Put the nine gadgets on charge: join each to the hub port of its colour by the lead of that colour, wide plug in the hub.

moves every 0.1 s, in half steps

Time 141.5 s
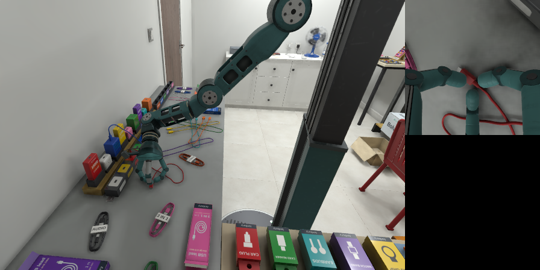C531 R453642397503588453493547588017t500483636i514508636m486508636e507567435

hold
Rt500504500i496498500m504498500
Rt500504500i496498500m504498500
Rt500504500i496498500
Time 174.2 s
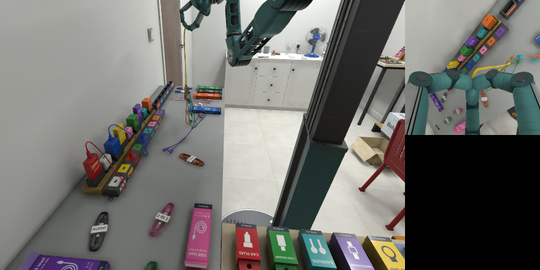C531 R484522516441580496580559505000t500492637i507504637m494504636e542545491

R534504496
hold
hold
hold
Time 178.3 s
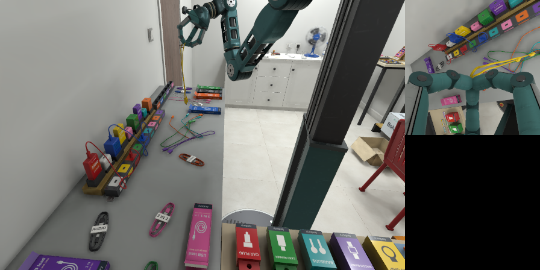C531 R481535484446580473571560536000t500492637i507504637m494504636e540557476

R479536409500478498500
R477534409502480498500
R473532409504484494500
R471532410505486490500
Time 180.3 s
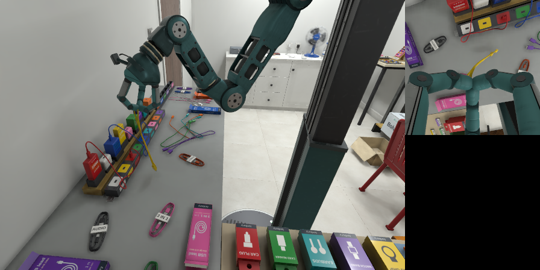C531 R453564393474597500576520562000t500492637i507504637m494504636e523562417

R519560475500500502500
R536570496496500500500
R553576513494500496500
R559576519490498495500
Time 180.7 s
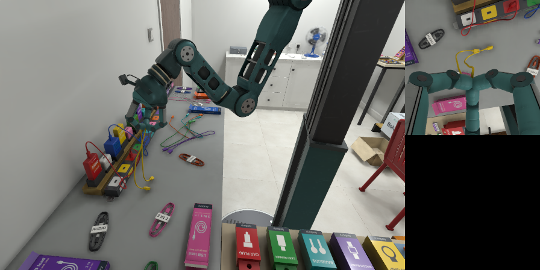C531 R459579388474597499576520562000t500492637i507504637m494504636e535568419

R566574524488498493500
R568570524487498491500
R571568524489498489500
R571568524491500488500
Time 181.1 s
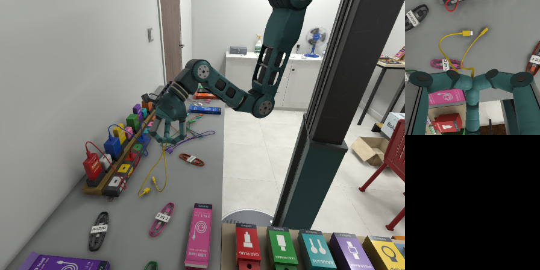C531 R473594393481598491576521561000t500492637i507504637m494504636e553573427

R571568524497500488500
R571568524505500486500
R571568522511500483500
R569570522515500481500
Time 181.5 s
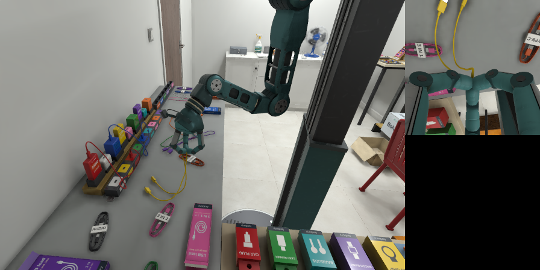C531 R488608398490599493578512561000t500492637i507504637m494504636e567573432

R567572522517500479500
R565572522517500477500
R565572522517500477500
R565572522517500479500
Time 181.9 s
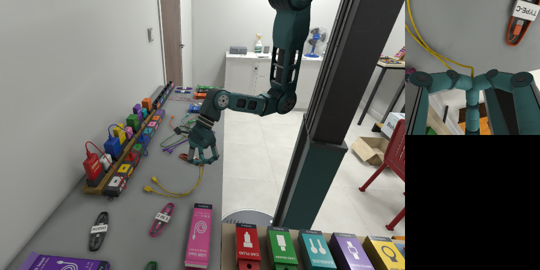C531 R503623403506600504578493562000t500492637i507504637m494504636e574572435

R563576520513500483500
R557574519509500487500
R549560517506500492500
R537542512504500496500
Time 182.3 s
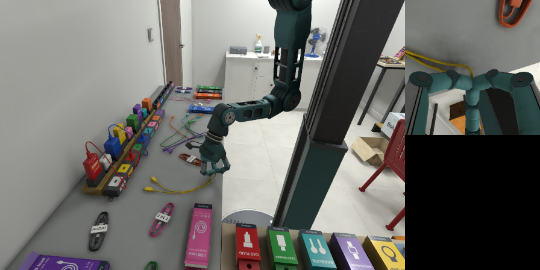C531 R515637407515598512577481561000t500492637i507504637m494504636e579571439

R529532508
R518528507
R510518505t500503496i496497495m504498495
R504506502t500492499i507504499m493504499
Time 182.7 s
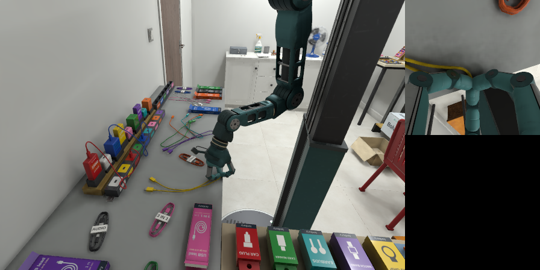C531 R519643408516598513577480560000t500492637i507504636m494504636e582571440

R500500500t500484501i514508500m485508500
Rt500483501i516509501m484509501
Rt500484503m488507502
R496500496t500488502i505503501m495503501
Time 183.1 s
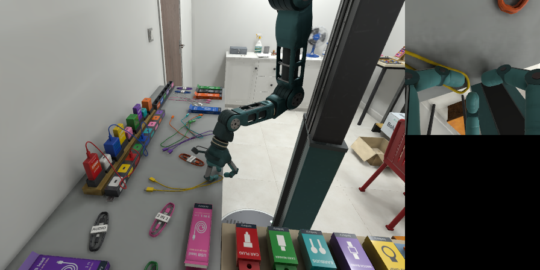C531 R519643408516598513577480560030t500478635i521512636m479512636e582570440

R494502496t500491502
R494502494t500493502
R494498494
R496492496t500495503
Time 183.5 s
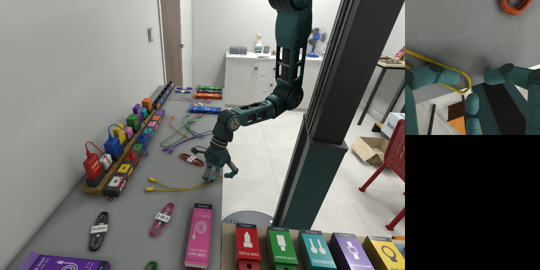C531 R518642407516598512577480560036t500472635i522513637m478513636e581571440

R496484498t500497503
R498474500t500497501i497498500m502499500
R500460500t500506500i495497500m504498500
R502454500t500511499
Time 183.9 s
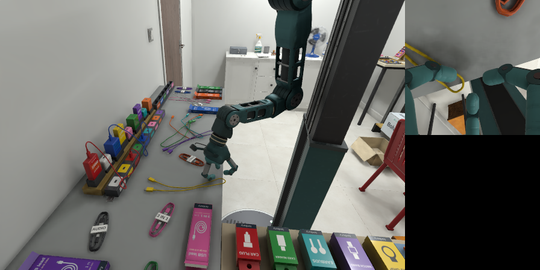C531 R518637407516598513577480560036t500469637i520512637m479512636e581571440

R500468500i496498500m504498500
R500488500t500505499m503498500
Rt500503500
Rt500503500
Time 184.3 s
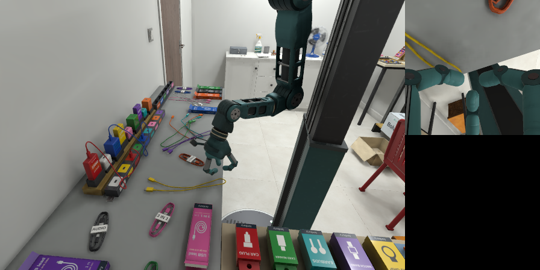C531 R518633407516598513577480560022t500480637i516509637m484509636e582571440

Rt500500499i497498498m502499499
Rt500503498i494496497m506497497
R502500500t500501499i498499499m501499499
R504500500t500504499i496498498m504498498
R504498500t500500501i503502502m497502502
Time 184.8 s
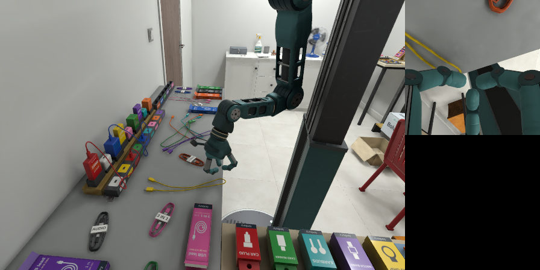C531 R518633407516598513577480560015t500482635i513507635m487508635e582571441

hold
hold
hold
R484484495498492506500
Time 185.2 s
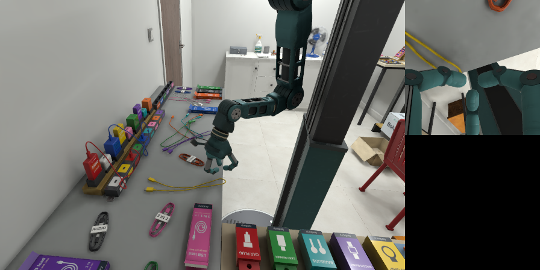C531 R519633407516598513577480560019t500482636i515509637m484509636e582570441

R465466488497482512500
R443446479497470520500
R430434474497464524500
R422430472498458528500
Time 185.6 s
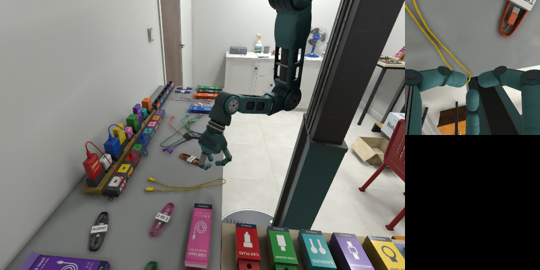C531 R508623404501599512566490574020t500482636i515509637m484509636e578571438

R418434473498456530500
R416444471502454532500
R412454471506450532500
R410468469510446531500
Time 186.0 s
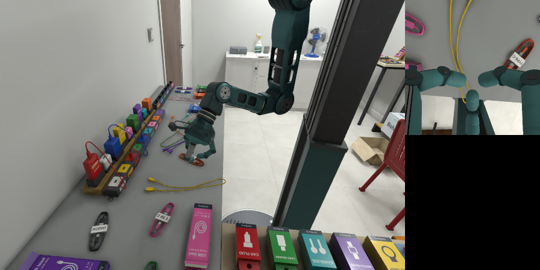C531 R490611398476597510539501592020t500482636i515509637m484509636e570573434

R406478469510446531500
R404494467512444531500
R404508469512444529500
R410532471513446525500
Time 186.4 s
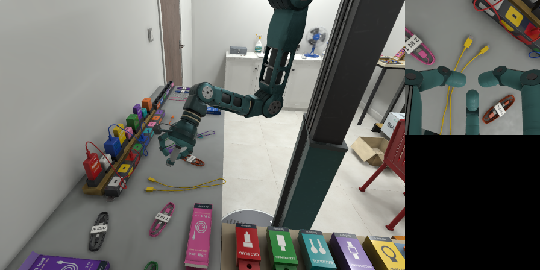C531 R470609391453588503501497600020t500482636i515509637m484509636e558573429

R418552475513450521500
R437580482513458513500
R457596488510468505500
R480590493506480500500
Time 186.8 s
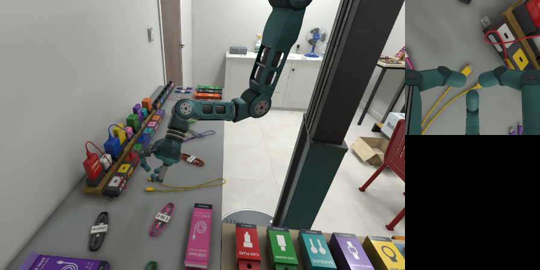C531 R456624387445583495473487595020t500482636i515509637m484509636e546572426

R494568498
R500538502
hold
hold
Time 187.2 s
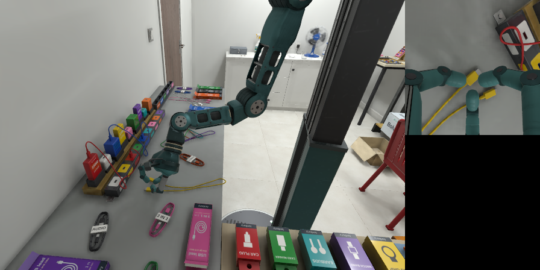C531 R455633386445584494469487594020t500482636i515509637m484509636e544571425

hold
R501508490483498511500
R503514484465500522500
R505522490471502518500
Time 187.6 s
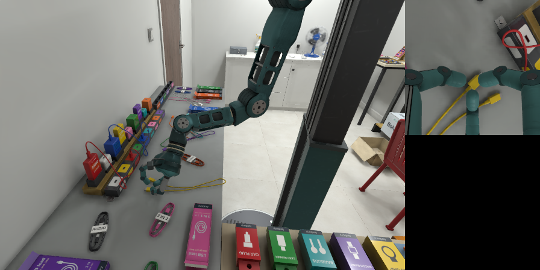C531 R455634384440578484469495595020t500482636i515509637m484509636e547572427

R502522500
R500516502
R498510506
R499506512502498500500
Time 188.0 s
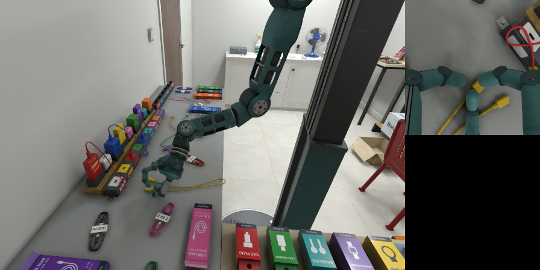C531 R455638384437575481470499595020t500482636i515509637m484509636e547572427

R501504518504498498500
R503504522508498496500
R503506520514498491500
R500510508523498487500
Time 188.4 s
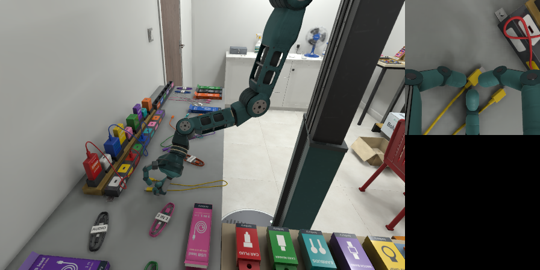C531 R456638388440578484468495595019t500482636i515509637m485509636e546572427

R498514498533498480500
R498514494535498480500
R498512494529498482500m498501501
R500508496517500489500
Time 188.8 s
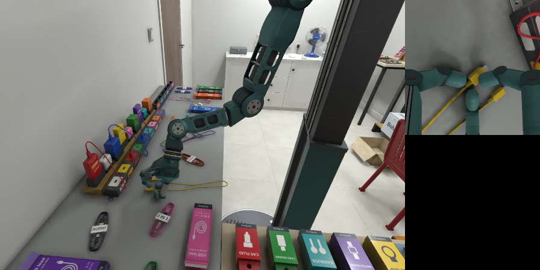C531 R456641388450587502465478591019t500482636i515509637m485509636e539570423

R500506500508500496500
R502506502502500498500m499501501
R502508502t500503501i497498500m501499501
Rt500504501i495497500m504498501
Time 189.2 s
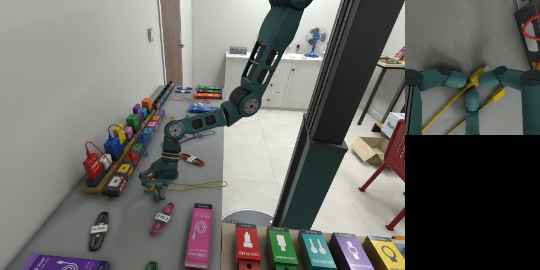C531 R456642388453588505465476590018t500482636i515509637m485509636e537569422

R500508500500500500500t500504501
R500508500t500504500i495497499m504498500
Rt500504500i495497499m504498500
Rt500504500m504498500
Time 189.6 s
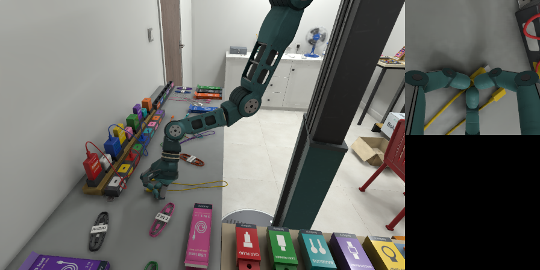C531 R456642388453588505465475590007t500488636i510506636m489506636e537569422

Rt500504500i496498500m504498500
Rt500499500i496498501m499500500
hold
Ri496497500
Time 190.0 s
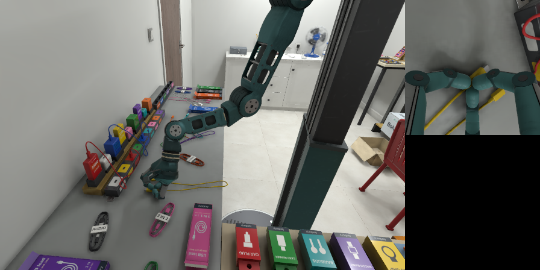C531 R456642388452588505465475590006t500488637i508504636m489506637e537569422

Rt500502499i499499499m503498498
Rt500505497i496498497m506496496
Rt500507496i493496495m510494494
Rt500507495i492496494m510494493
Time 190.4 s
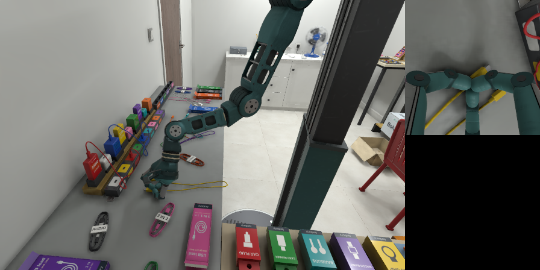C531 R456642389453588506465475590001t500490636i505503634m491505636e537569422

R500506498t500506496i494497496
hold
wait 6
R500504498
R500500498
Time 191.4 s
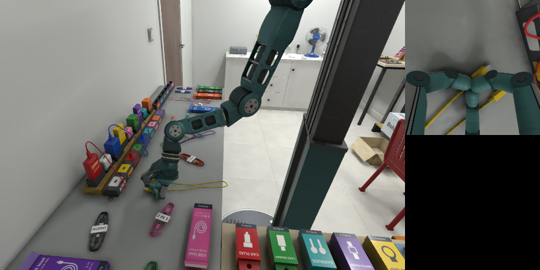C531 R456642389453588506465475590001t500490636i505503634m491505636e537569422

R500494498
R500486498
R498478500t500506496
R500472502t500505497i495497497m507496495
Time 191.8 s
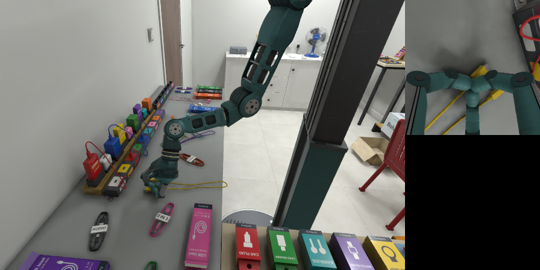C531 R456640388453588505465476590001t500490636i505503634m491505636e538569422

R500470502t500504498i496498498m506497496
R500480500
hold
hold
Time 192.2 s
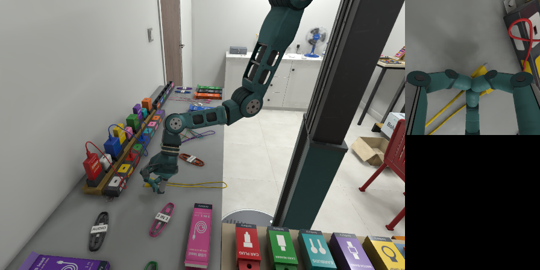C531 R456636388453588505465476590001t500490636i505503634m491505636e539570423

R494474500502496502500t500505497i495497497m507496495
R486446499502486502500t500508495i492495494m510494492
R468424498508464506500m511494492
R452420497515440509500t500509494i491495493m512493491
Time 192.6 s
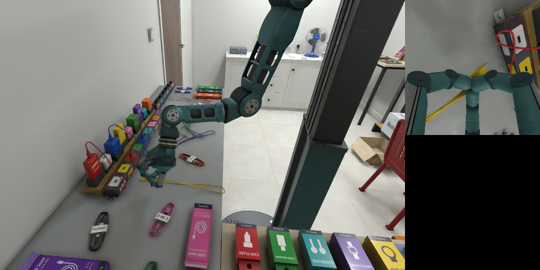C531 R453627388451587502455473585001t500490636i505503635m491505636e536569422

R444430497519426511500
R446448501519422509500t500510493i489494491m513492489
R454466505518420507500t500511491i488493489m515491487
R460476506516418505500t500512491i487492489
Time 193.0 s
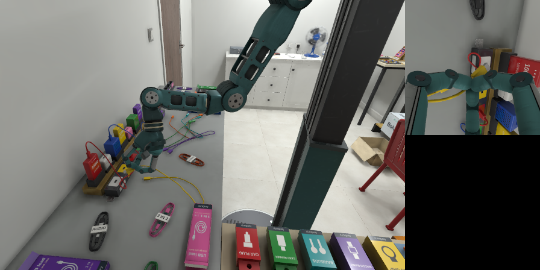C531 R442615388448584484421460546000t500490636i505503635m491505637e523563421

R469488510516418503500
R475494513518418503500
R483498517520418503500
R487500519522420503500
